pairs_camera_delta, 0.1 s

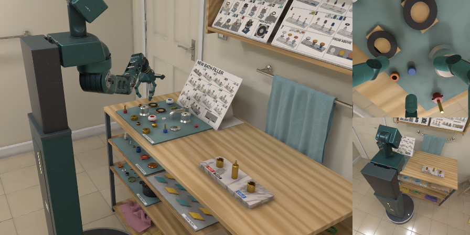R -169 -126 2154, -2 91 42, -61 33 -73, 68, tips 0 -42 152, 37 21 152, -37 21 152. Base. Camera 899, 1 -91 -42

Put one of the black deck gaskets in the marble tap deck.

position x=+1 y=+0 z=+0 grip=+1 thumb thumb_x=+0 thumb_y=+0 thumb_z=+1 index index_x=+0 index_y=+0 index_z=+0 middle middle_x=+0 middle_y=+0 middle_z=+0
